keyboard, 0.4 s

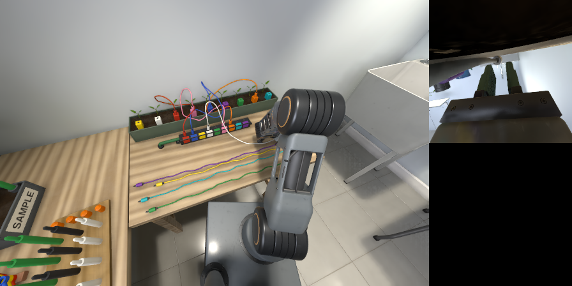R 367 568 501, 79 49 37, -42 -1 91, 23. Base. Head 1 53. Camera 603, 0 80 60, 100 0 0

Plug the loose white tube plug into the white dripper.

> d1 f12 q1 x23
